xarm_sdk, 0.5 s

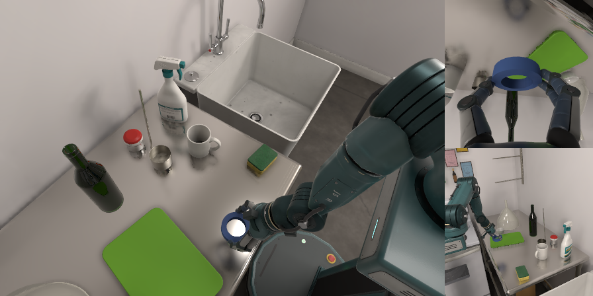R 371 193 1034, 43 19 -88, -41 91 0, 65, tips 0 -43 122, 10 37 123, -10 36 123. Camera 335 383 1662, 26 -48 -84, -84 -55 6
arm.set_servo_cartesian([370.7, 192.8, 1034.2, -179.8, 28.0, -155.7])
arm.set_gripper_position(521)
arm.move_thumb(0.0, -42.7, 122.3)
arm.move_index(9.7, 37.0, 122.9)
arm.move_middle(-9.7, 36.1, 123.1)

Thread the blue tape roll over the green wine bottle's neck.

arm.set_servo_cartesian([415.3, 206.0, 1139.6, -179.8, 30.2, -156.0])
arm.set_gripper_position(401)
arm.move_thumb(0.0, -23.0, 120.6)
arm.move_index(9.7, 20.6, 121.0)
arm.move_middle(-9.7, 19.5, 121.0)
